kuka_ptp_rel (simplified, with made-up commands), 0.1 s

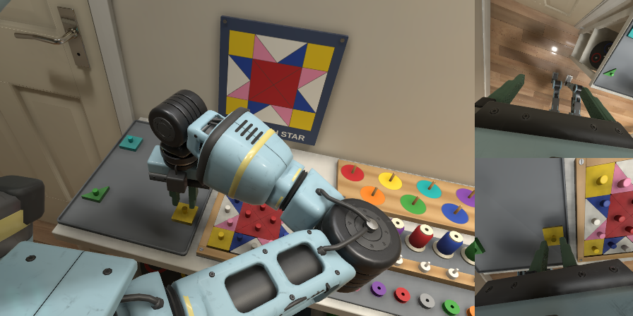R joints 105 58 -69 127 87 -100 67, 417 -250 56, -1 1 -100, -1 -100 -1, 23. L joints 145 50 -82 115 115 -106 70, 421 223 241, 0 0 -100, 0 -100 0, 110. Torso joints 325. Camera 29 -382 579, 71 6 -70, 14 -99 6

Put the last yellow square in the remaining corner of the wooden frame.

R: PTP_REL {A1 -0.89, A2 0.07, A3 -0.45, A4 0.04, A5 -1.08, A6 0.72, A7 -0.13}
